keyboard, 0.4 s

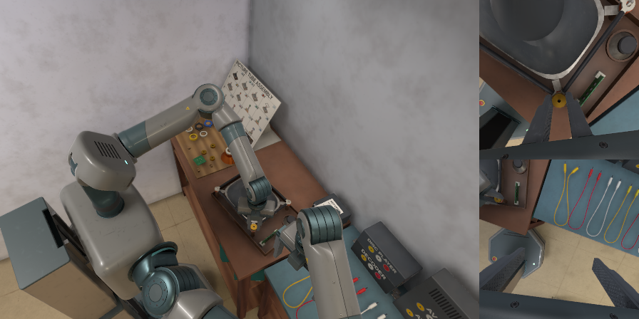R 161 766 268, 0 100 0, 63 0 -78, 128. L 75 1055 552, 0 100 0, 99 0 -13, 25. Base. Camera 1144, 1 76 65, 100 -2 0

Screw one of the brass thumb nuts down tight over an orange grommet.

L> e46 x10
